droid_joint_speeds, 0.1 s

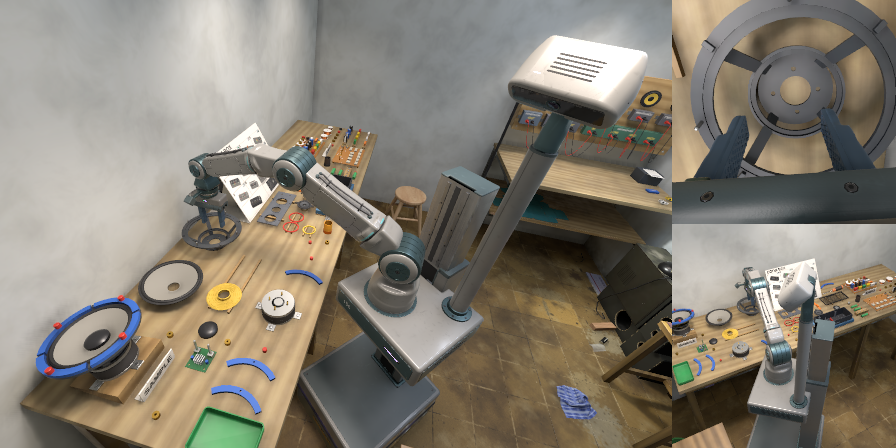R joints 58 56 -6 57 5 67 -102, 396 -584 110, 0 0 -100, 64 -77 0, 60. Torso joints 506. Base. Camera 630 359 848, -52 -60 -62, -80 59 10

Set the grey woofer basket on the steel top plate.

[0.04, 0.18, 0.00, -0.25, 0.00, 0.07, -0.02, 0.46, 0.000, 0.000, 0.000, 0.00]
